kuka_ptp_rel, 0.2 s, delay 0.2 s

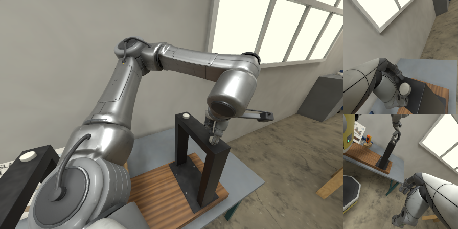R joints 97 132 -92 114 -43 74 124, 336 -457 1163, 0 1 -100, 59 81 0, 68, tips 12 8 134, 24 93 135, 7 93 135, -12 94 131. L joints 112 68 -82 128 -95 99 -68, 465 185 1127, 1 2 -100, -85 -53 -2, 46, tips 13 -20 134, 26 -81 135, 7 -82 135, -11 -43 71. Torso joints 691. Base. Head 45 30. Camera 117 62 1415, 61 61 -50, 71 -71 0

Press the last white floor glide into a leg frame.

R: GRIP(68.4)
L: PTP_REL {A1 0.50, A2 0.52, A3 0.49, A4 -1.12, A5 0.57, A6 0.33, A7 -1.65}
L: GRIP(45.1)
